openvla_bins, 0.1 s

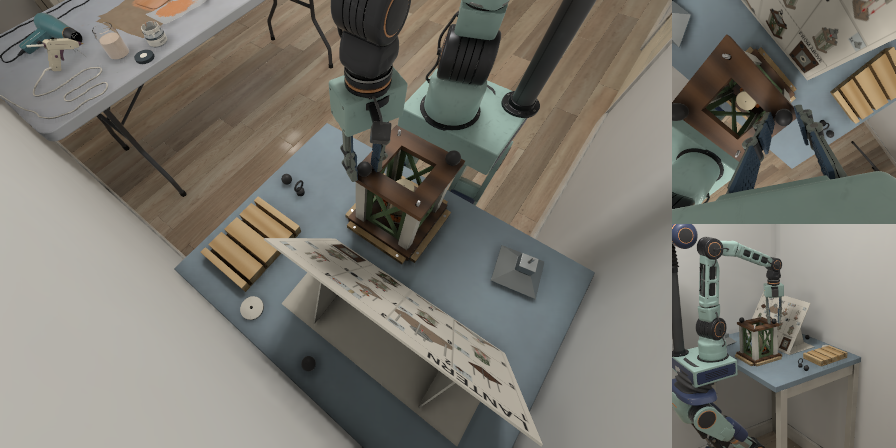R 53 -110 600, 5 46 88, -91 39 -15, 38. Base. Camera 698, -6 -46 -88

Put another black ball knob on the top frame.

128 127 123 128 128 127 71 128 128 128
